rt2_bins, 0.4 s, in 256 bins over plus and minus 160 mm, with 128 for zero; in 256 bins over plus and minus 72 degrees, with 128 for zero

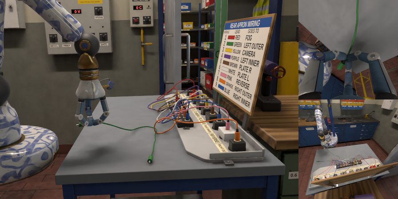R 364 0 928, -1 0 -100, 37 -93 0, 3, tips 0 -13 132, 5 3 132, -8 5 132. Base. Camera 519 -863 1203, 3 97 -22, 100 -4 -3

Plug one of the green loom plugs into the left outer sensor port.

0 125 152 139 128 128 80 255 128 128 128 128 128 128 128 128 128 128 128 128
